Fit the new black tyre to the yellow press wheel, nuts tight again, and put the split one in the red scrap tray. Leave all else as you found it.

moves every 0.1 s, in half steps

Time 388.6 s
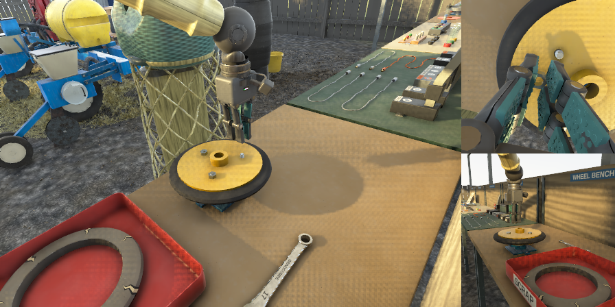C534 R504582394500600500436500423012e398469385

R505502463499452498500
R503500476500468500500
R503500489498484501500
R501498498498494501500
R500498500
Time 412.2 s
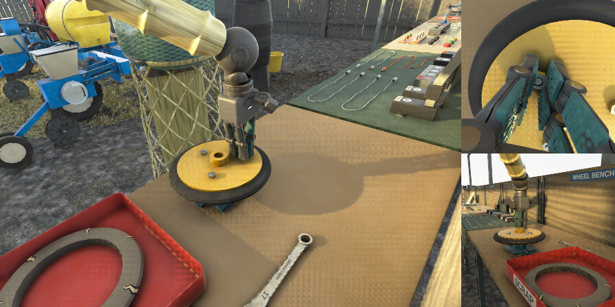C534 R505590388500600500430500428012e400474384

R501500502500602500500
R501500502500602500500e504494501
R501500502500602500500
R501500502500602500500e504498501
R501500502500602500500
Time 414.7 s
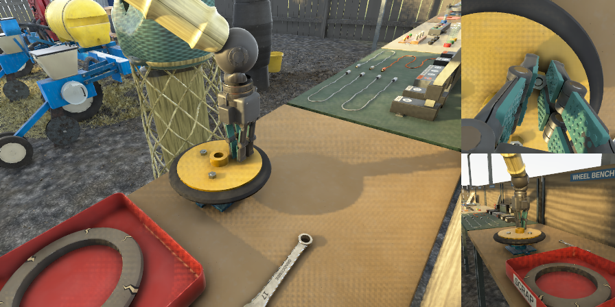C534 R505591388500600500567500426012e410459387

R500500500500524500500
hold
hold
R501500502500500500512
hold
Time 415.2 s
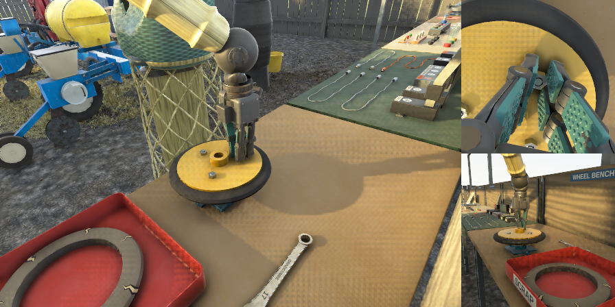C534 R505591388500600500558500419012e410459388

hold
hold
R500498500500494500500
R500498500500462500500e491510497
R500500500500422500500
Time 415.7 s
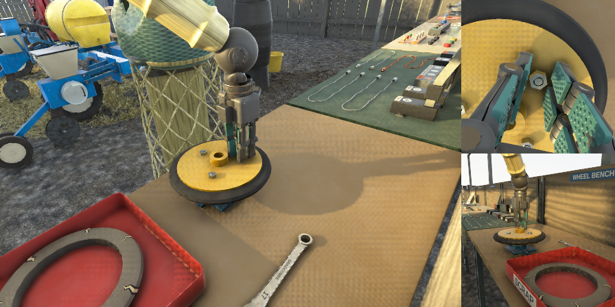C534 R505590388500600500567500426024e409459387

R500502500501402502500e488520493
R500500500501398502500
R500500500500398500500e484518494
R500500500500398500500
R501500502500398500500e488518495
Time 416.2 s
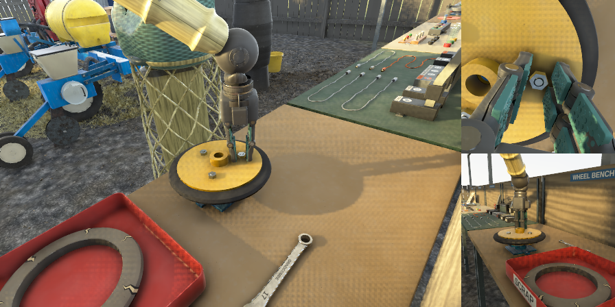C534 R505591388500600500599500511024e406464386

R502498501500398500500
R500500500500398500500e491516497
R500500500500396500500
R498500501500396500500e491516497
R501500502500398500500
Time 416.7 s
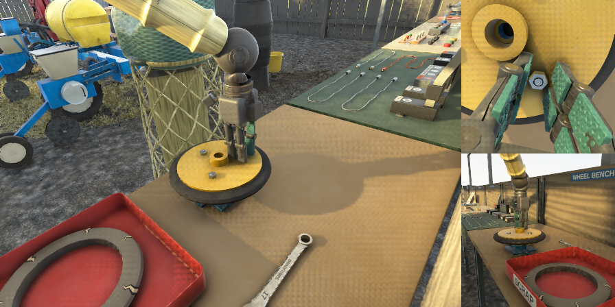C534 R505590388500600500548500588024e404468385

R501500502500398500500e495514497
R502498499500398500500e489514497
R500500500500398500500
R500500500500398500500e493510498
R501500502500398500500
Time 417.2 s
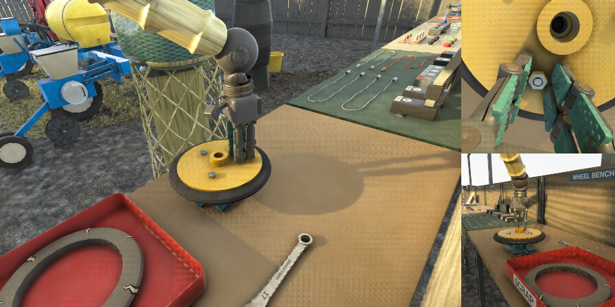C534 R505590388500600500456500590024e402470384

R501500502500398500500e493512498
R500500500500398500500
R500500500500398500500e493514498
R500498500500396500500
R500500500500396500500e498508499
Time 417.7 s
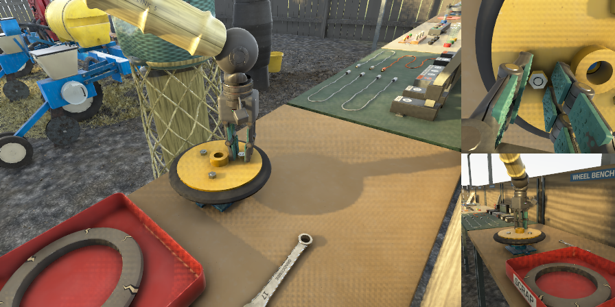C534 R505591388500600500403500525024e400473384

R501500502500398500500e498508499
R501500502500398500500e498510499
R500500500500398500500e496506499
R500500500500398500500e496506499
R501500502500398500500e496506499
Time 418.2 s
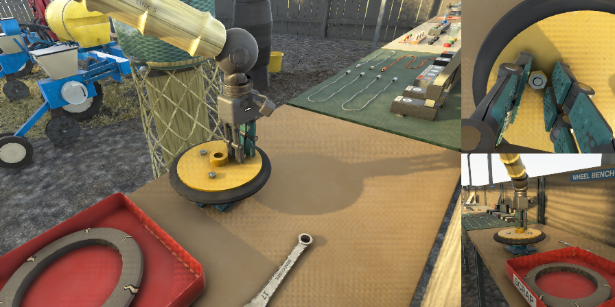C534 R505591388500600500431500428024e399475384

R501500502500424500500
R500498500500464500500
hold
R500500500500500500476
hold
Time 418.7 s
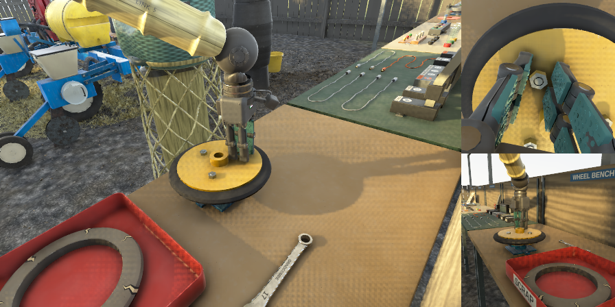C534 R505590388500600500460500409024e399475384

hold
hold
hold
R501500502500528500500e502506499
R501500502500570500500
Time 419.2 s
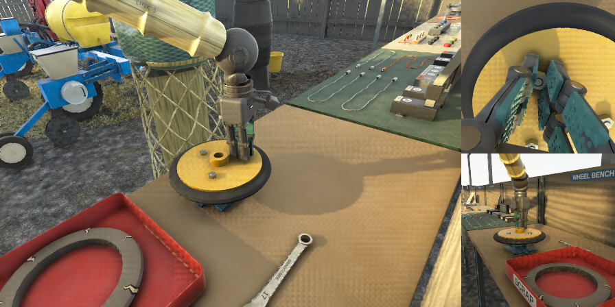C534 R505591388500600500452500412012e399475384

R501500502500596500500e504496501
R501500502500602500500e504496501
R501500502500604500500e504496501
R501500502500604500500e504494501
R501500502500604500500e504494501
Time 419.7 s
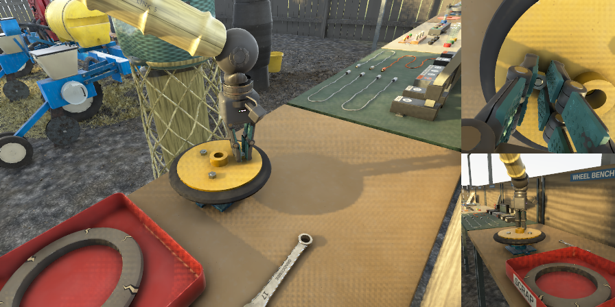C534 R505591388500600500401500486012e400474384

R501500502500604500500e504494501
R501500502500604500500
R501500502500604500500e502492501
R501500502500604500500
R501500502500602500500e502492501
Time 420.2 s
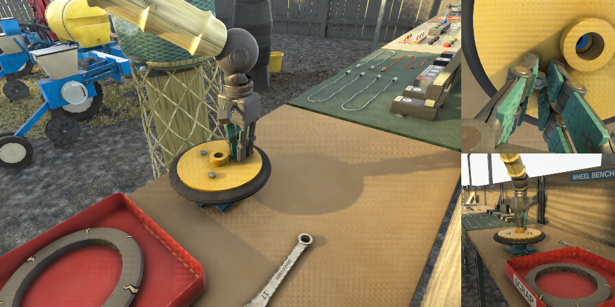C534 R505591388500600500433500574012e402471384

R501500502500604500500e504496501
R501500502500604500500
R501500502500604500500e507490502
R501500502500604500500e502492501
R501500502500604500500e502492501
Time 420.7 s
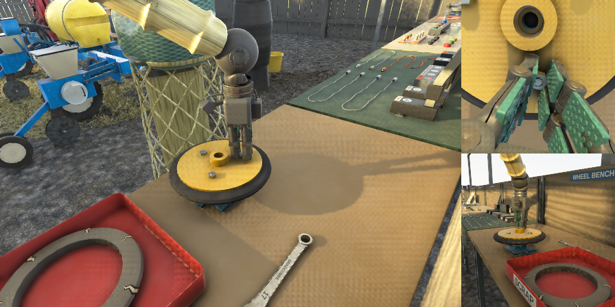C534 R505591388500600500523500597012e403469385

R501500502500604500500
R501500502500602500500e511490503
R501500502500602500500e507490502
R501500502500604500500e509488503
R501500502500604500500e509486503
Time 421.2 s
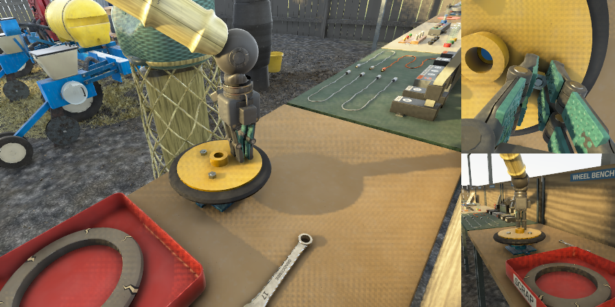C534 R505591388500600500593500536012e405466386

R501500502500604500500e509486503
R501500502500604500500e514486504
R501500502500578500500
R500500500500538500500
hold
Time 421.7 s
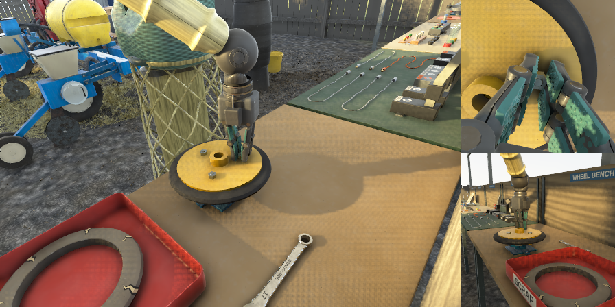C534 R505591388500600500594500466013e408462386

hold
R501500502500504500511
hold
hold
R500498500
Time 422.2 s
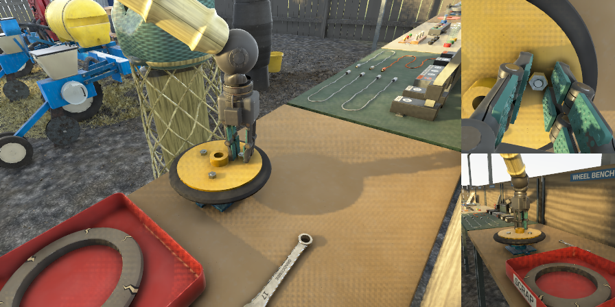C534 R505591388500600500594500465024e408462386

R500494500500502500507
R500476500e490492501
R500454500501500502522e485478505
R500430500e480462508
R498414501500500500540e474452512
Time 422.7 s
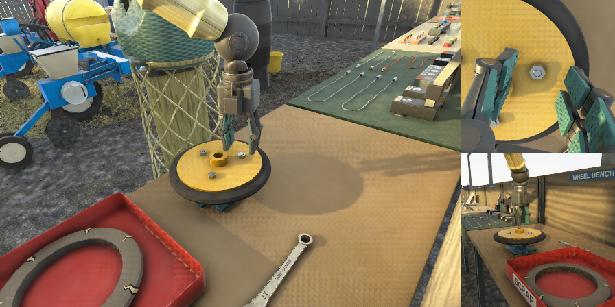C534 R505582388500600500593500464054e405458387

R500408500e472452513
R500412500500500500538e475454514
R502420499e481458514
R502432499501500502519e483466512
R501450502e488478508
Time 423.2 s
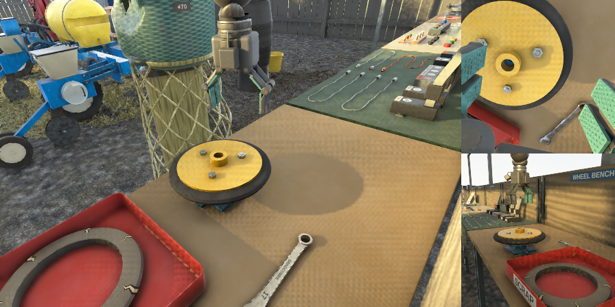C534 R505560388500600500593500464112e398446391

R500466500
R500484500
hold
hold
hold
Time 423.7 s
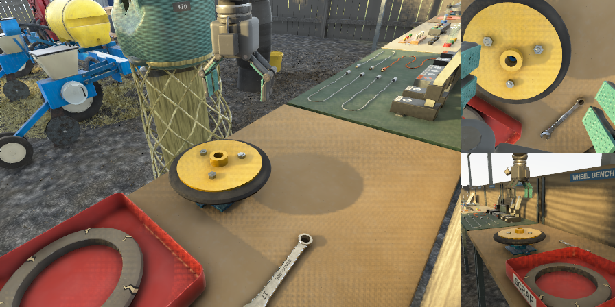C534 R505555388500600500593500464112e397444392

hold
hold
hold
hold
hold
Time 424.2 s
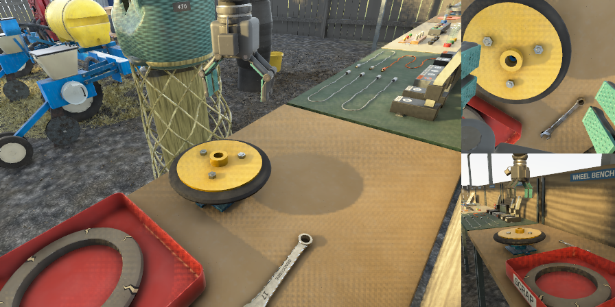C534 R505555388500600500593500464112e397444392

done
